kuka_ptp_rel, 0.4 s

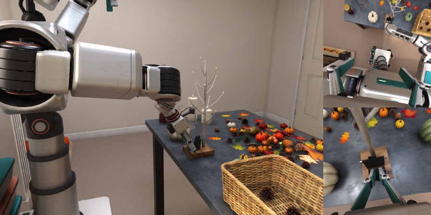R joints 81 -5 -113 70 -145 73 -110, 634 67 38, 50 1 -87, 2 -100 0, 13. L joints 148 28 -87 92 -96 150 -163, 309 145 652, 0 0 -100, 0 -100 0, 144. Torso joints 307. Camera 183 -908 528, 29 92 -27, 95 -30 -1

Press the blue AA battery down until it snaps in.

R: PTP_REL {A1 1.12, A2 0.41, A3 0.17, A4 1.53, A5 0.23, A6 0.86, A7 0.16}
L: PTP_REL {A1 0.07, A2 -0.01, A3 0.09, A4 0.05, A5 0.05, A6 0.03, A7 0.11}
